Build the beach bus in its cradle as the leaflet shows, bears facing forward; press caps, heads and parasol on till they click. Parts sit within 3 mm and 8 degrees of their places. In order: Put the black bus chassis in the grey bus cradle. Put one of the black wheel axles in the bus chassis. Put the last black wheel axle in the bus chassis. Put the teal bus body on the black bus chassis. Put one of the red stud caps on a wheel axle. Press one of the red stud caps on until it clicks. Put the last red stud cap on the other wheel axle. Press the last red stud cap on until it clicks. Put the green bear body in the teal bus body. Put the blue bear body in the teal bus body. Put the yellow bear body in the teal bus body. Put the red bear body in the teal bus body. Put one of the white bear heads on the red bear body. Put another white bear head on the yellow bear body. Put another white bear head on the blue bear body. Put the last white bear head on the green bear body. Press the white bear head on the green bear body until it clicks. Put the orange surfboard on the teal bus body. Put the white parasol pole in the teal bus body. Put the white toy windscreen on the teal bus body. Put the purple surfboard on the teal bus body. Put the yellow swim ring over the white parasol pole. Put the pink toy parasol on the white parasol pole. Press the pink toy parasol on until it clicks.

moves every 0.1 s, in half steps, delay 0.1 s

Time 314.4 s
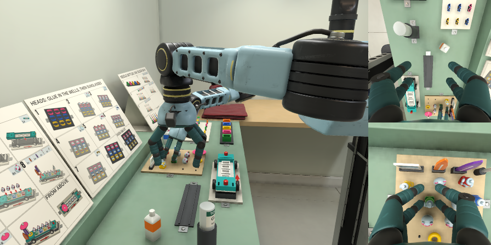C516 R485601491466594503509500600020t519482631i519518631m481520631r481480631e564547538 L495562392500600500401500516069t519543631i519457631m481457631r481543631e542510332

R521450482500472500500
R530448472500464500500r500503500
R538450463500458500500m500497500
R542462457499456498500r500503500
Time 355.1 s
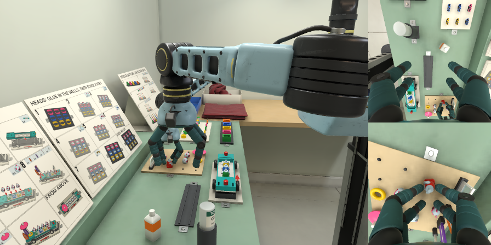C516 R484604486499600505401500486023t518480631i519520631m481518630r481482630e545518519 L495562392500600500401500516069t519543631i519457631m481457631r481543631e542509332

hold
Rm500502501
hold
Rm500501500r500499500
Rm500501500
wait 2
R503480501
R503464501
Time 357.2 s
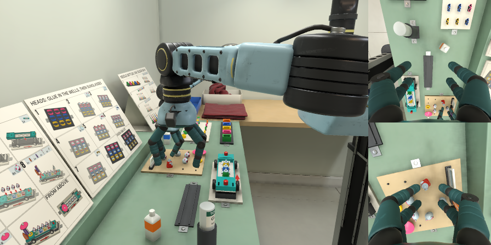C516 R483596485495600491409499542034t518475631i519525631m481525631r481475631e548513526 L495562392500600500401500516069t519543631i519457631m481457631r481543631e542509332

R501494496489544506500
R501494496489544506500
R501496496490544508500
R501498496492544507500
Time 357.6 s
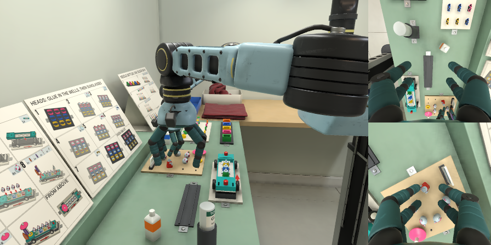C516 R483595484488598487425500566034t518475631i519525631m481525631r481475631e550512529 L495562392500600500401500516069t519543631i519457631m481457631r481543631e542509332

R501498496493546509500
R500498494493546509500
R500498494493544509500e502484499
R500500494493544509500
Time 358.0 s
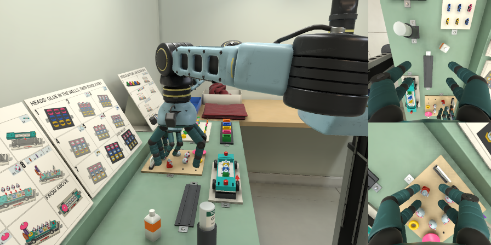C516 R482595483481597487442499582034t518475631i519525631m481525631r481475631e550509530 L495562392500600500401500516069t519543631i519457631m481457631r481543631e542509332

R500498494493544511500
R500500494495544510500
R500500494495542510500e499496496
R500502494497538510500
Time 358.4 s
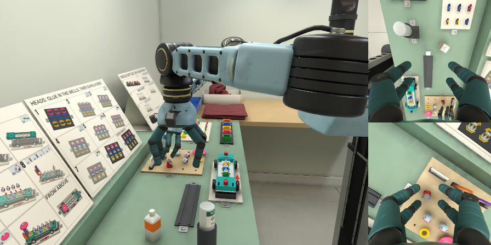C516 R481595482472596490465500594034t518475631i519525631m481525631r481475631e551506529 L495562392500600500401500516069t519543631i519457631m481457631r481543631e542509332

R501502496499530509500
R501502497498522507500
R501500497499514504500
hold
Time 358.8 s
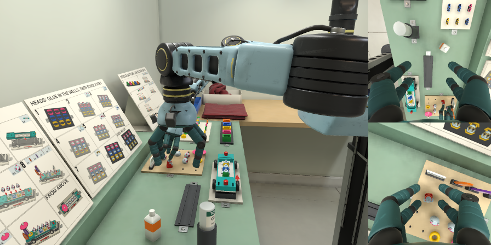C516 R481595481467594494482500598034t518475631i519525631m481525631r481475631e550506528 L495562392500600500401500516069t519543631i519457631m481457631r481543631e542509332

hold
hold
hold
R504514501
R506528500499500498500
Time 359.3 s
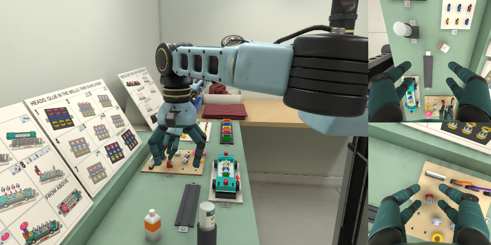C516 R481595481466594495484500599034t518475631i519525631m481525631r481475631e550506528 L495562392500600500401500516069t519543631i519457631m481457631r481543631e542509332

R506538500e494540500
R504538501e498546507
R503526501
hold
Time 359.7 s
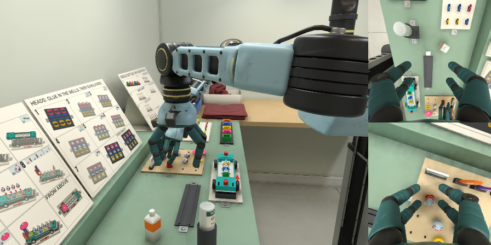C516 R481601481467594495484500599034t518475631i519525631m481525631r481475631e549512528 L495562392500600500401500516069t519543631i519457631m481457631r481543631e542509332

hold
Rt500504500i500495500m500495500r500505500
hold
Rt500504500i500495500m500495500r500505500
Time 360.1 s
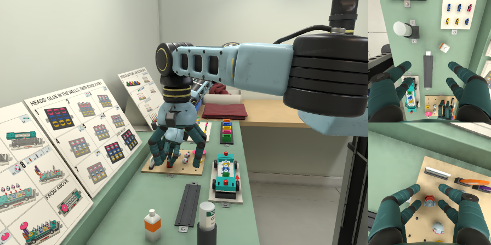C516 R481602481467594495484500599030t518477631i519523631m481523631r481477631e549512528 L495562392500600500401500516069t519543631i519457631m481457631r481543631e542509332

Ri500499500m500499500r500501500
Ri500496499m500497499r500503499
Rt500501500i500497499
Rt500501500i500497499m500497499r500504499
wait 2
Ri500499500
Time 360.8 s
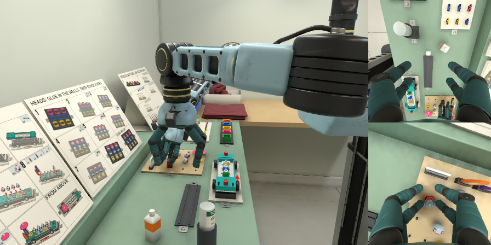C516 R481602481467594495484500599020t518481631i519517630m481520631r481480631e549512528 L495562392500600500401500516069t519543631i519457631m481457631r481543631e542509332

hold
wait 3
R506488500500496500500
R511474500500490500500
R518458498500480500500
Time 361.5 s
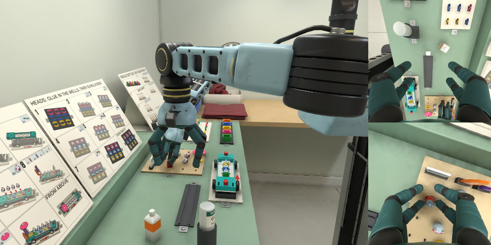C516 R482601481467594494482500598020t518481631i519516630m481520631r481480631e550512529 L494562392500600500401500516069t519543631i519457631m481457631r481543631e542509332

R528450496498472501500
R543448491498464501500
R555450489500458500500
R563462486500456500500
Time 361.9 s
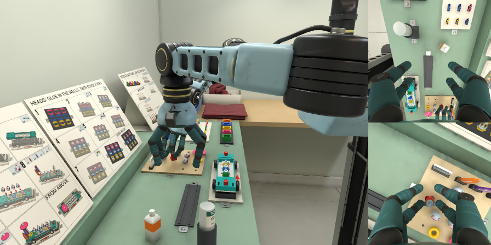C516 R488593479468594487464500593020t518481631i519516630m481520631r481480631e554507535 L495562392500600500401500516069t519543631i519457631m481457631r481543631e542509332

R566474487500454500500
R569486486499454498500
R575494484499452498500
R579498482499454498500e525494527
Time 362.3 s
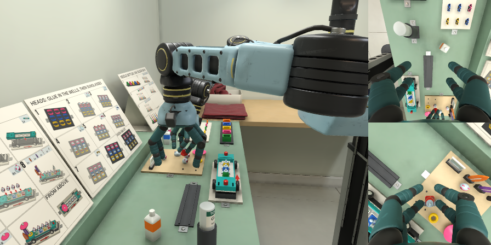C516 R499589476472594480440500580020t518481631i519516630m481520631r481480631e559505541 L495562392500600500401500516069t519543631i519457631m481457631r481543631e542509332

R581498482500454500500
R582500481499454498500
R582500481499452498500
R582500481499452498500
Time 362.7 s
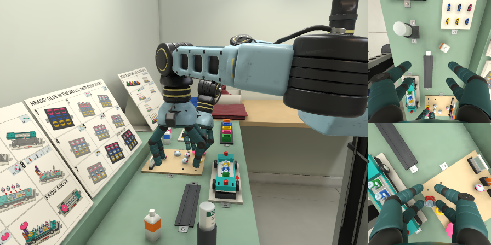C516 R514589473480594472419500559020t518481631i519516630m481520631r481480631e563504545 L495562392500600500401500516069t519543631i519457631m481457631r481543631e542509332

R581500482499454498500
R579500482500454500500
R574502482500454500500e509500507
R565506485500458500500
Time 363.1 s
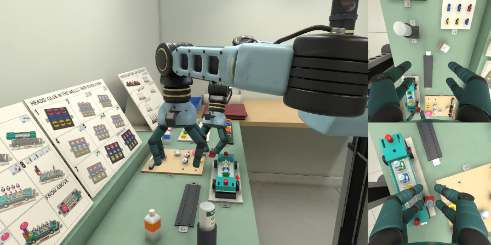C516 R527589470487594468407499535020t518481631i519516630m481520631r481480631e566505548 L495562392500600500401500516069t519543631i519457631m481457631r481543631e542509332

R557508486499462498500
R547514489499470498500
R539516490499476498500
R526514495
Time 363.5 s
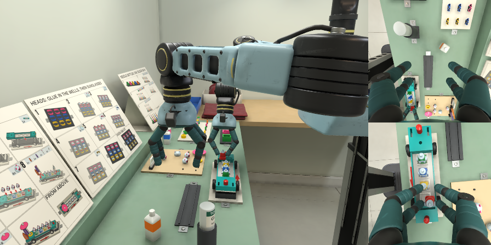C516 R534591468493594466402500520020t518481631i519516630m481520631r481480631e566506549 L495562392500600500401500516069t519543631i519457631m481457631r481543631e542509332

hold
hold
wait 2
R502502499500498500500
R502506499
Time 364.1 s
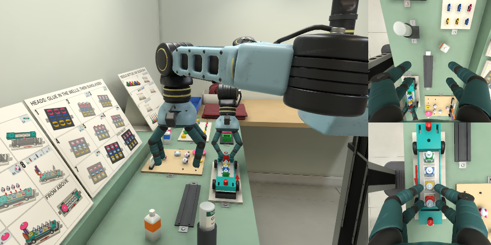C516 R535592467494594466402500517020t518481631i519516630m481520631r481480631e566506549 L495562392500600500401500516069t519543631i519457631m481457631r481543631e542509332

hold
hold
hold
hold
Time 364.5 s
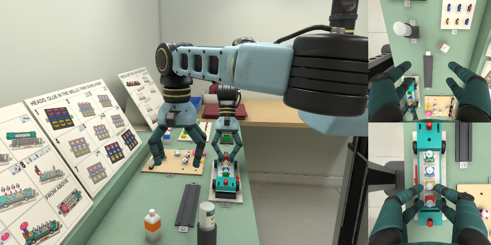C516 R535593467495594466401500516020t518481631i519516630m481520631r481480631e566507549 L495562392500600500401500516069t519543631i519457631m481457631r481543631e542509332

R502500499498500501500
R502502499
R502504499
R503504501
R503506501
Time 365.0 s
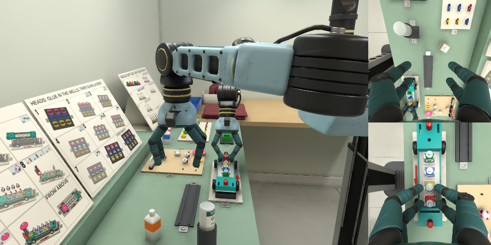C516 R535594467495594465401500516020t518481631i519516630m481520631r481480631e566507549 L495562392500600500401500516069t519543631i519457631m481457631r481543631e542509332

R503506501
hold
R502502499
hold
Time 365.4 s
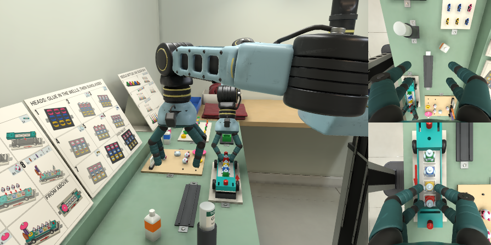C516 R535595467495594465401500516020t518481631i519516630m481520631r481480631e566508549 L495562392500600500401500516069t519543631i519457631m481457631r481543631e542509332

hold
hold
R503502501
R503504501
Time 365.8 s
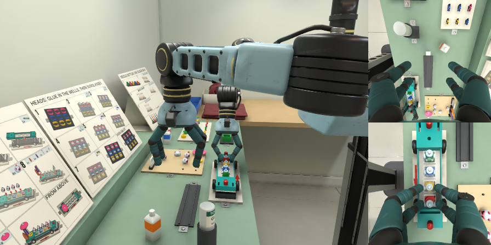C516 R535595467495594465401500516020t518481631i519516630m481520631r481481631e566508548 L495562392500600500401500516069t519543631i519457631m481457631r481543631e542509332

R503506501
R502506499
hold
hold
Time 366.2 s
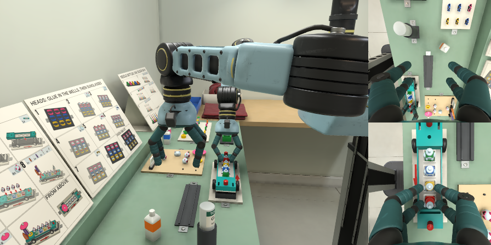C516 R535596467495594465401500516020t518481631i519516630m481520631r481481631e565508548 L495562392500600500401500516069t519543631i519457631m481457631r481543631e542509332

hold
hold
R501494502
R501488502
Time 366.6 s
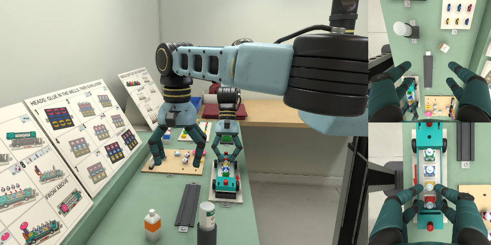C516 R535596467495594465401500516020t518481631i519516630m481520631r481481631e565508548 L495562392500600500401500516069t519543631i519457631m481457631r481543631e542509332

R503484501
R502484499
R502488499
hold
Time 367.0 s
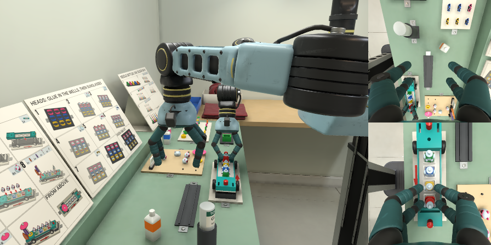C516 R535593467495594465401500516020t518481631i519516630m481520631r481481631e566507549 L495562392500600500401500516069t519543631i519457631m481457631r481543631e542509332

hold
hold
R501500497506500500500
R502502495513500500500
R502502493516500498500
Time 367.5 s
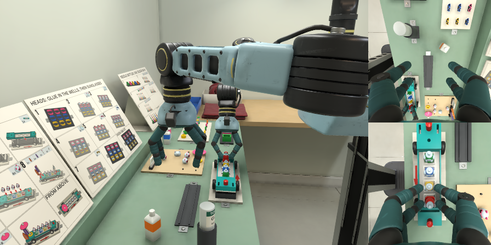C516 R535593467495594467401500516020t518481631i519516630m481520631r481481631e565506547 L495562393500600500401500516069t519543631i519457631m481457631r481543631e542509332

R502502493516500498500
R502502495513500500500
hold
R503500501
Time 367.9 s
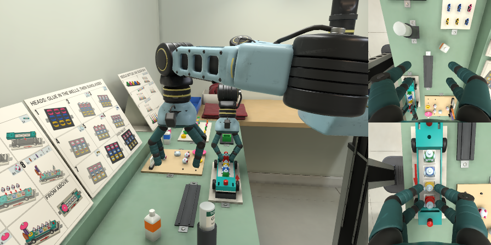C516 R535594466495597475401499516020t518481631i519516630m481520631r481481631e561505543 L495562392500600500401500516069t519543631i519457631m481457631r481543631e542509332

hold
hold
hold
R502500499501500497500
R502502499503500497500
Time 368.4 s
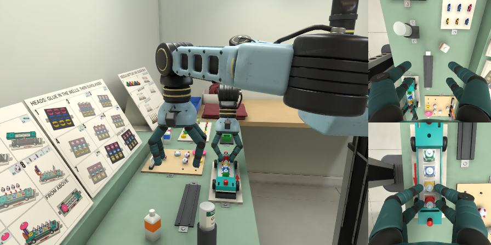C516 R535594466495597476401499516020t518481631i519516630m481520631r481481631e561505543 L495562392500600500401500516069t519543631i519457631m481457631r481543631e542509332

R502504499
R502506499
R502506499
R503506501
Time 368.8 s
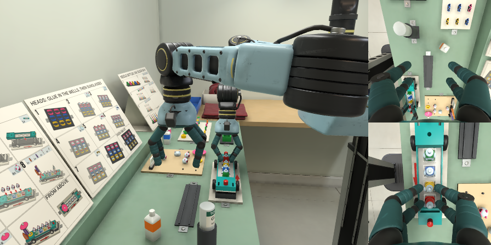C516 R535595466497597477401501516020t518481631i519516630m481520631r481481631e560505542 L495562392500600500401500516069t519543631i519457631m481457631r481543631e542509332

Re499496496
hold
hold
hold
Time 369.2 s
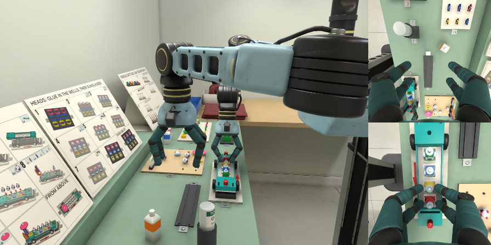C516 R535595466497597477401500516020t518481631i519516630m481520631r481481631e560505542 L495562392500600500401500516069t519543631i519457631m481457631r481543631e542510332

hold
R502502499
R502504499
R502506499
R503506501
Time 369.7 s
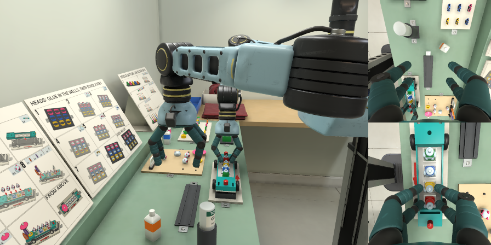C516 R535596466497597477401501516020t518481631i519516630m481519630r481482630e559505542 L495562392500600500401500516069t519543631i519457631m481457631r481543631e542510332

Rt500501500i500499500m500497500
Rr500502500
hold
hold
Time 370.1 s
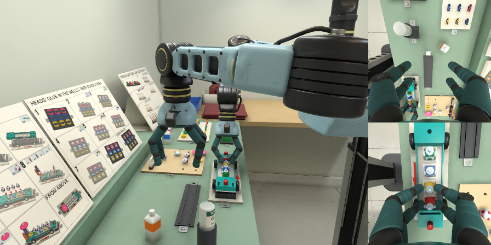C516 R535596466497597477401500516018t518481631i519516630m481519631r481482631e559505542 L495562392500600500401500516069t519543631i519457631m481457631r481543631e542510332

Rt500495500i500507501m500505500r500495500
Rm500506500r500494500
hold
Rm500502500r500498500
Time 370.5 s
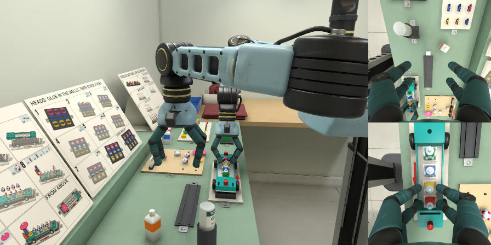C516 R535596466497597477401500516028t518477631i519521631m481523631r481477631e559505542 L495562392500600500401500516069t519543631i519457631m481457631r481543631e542510332

Ri500502500
Rm500499500
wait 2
R502480499
R501460502
R498452505498510501500
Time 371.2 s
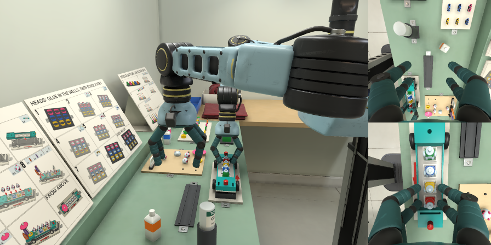C516 R535594466497597477401500516030t518476631i519523631m481523631r481476631e560504542 L495562392500600500401500516069t519543631i519457631m481457631r481543631e542510332

R493460511498520501500t500497500i500503500m500503500r500498500
R483474519498532501500
R475482526496540501500r500498500
R474490528496544501500
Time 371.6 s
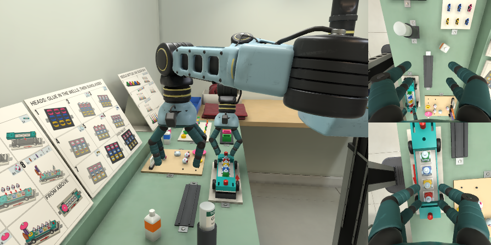C516 R533589468493597477404500528035t518474631i519525631m481525631r481475631e564502545 L495562392500600500401500516069t519543631i519457631m481457631r481543631e542510332

R476494528496546501500
R478498527497546503500e513496512
R477498525497548503500e509494507
R476498528497548503500
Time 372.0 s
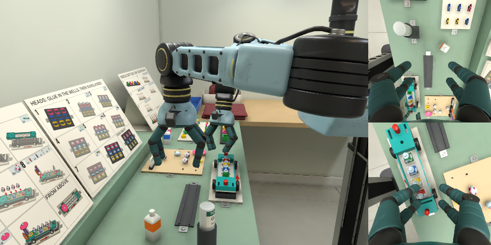C516 R528588473486596477415500553036t518474631i519526631m481526631r481474631e566502548 L495562392500600500401500516069t519543631i519457631m481457631r481543631e542509332

R474498528497548503500
R472500529497546503500
R472500529498546505500
R472500529498546505500
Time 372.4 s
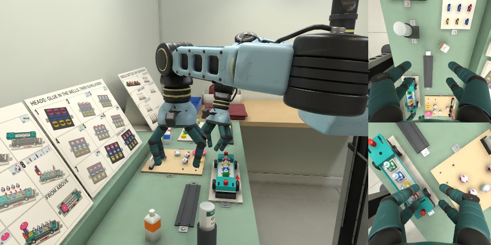C516 R524588477479596480433501574036t518474631i519526631m481526631r481474631e568502549 L495562392500600500401500516069t519543631i519457631m481457631r481543631e542509332

R473500531498546505500
R472500529498546505500
R472498529498548505500e499500498
R472498529499548504500
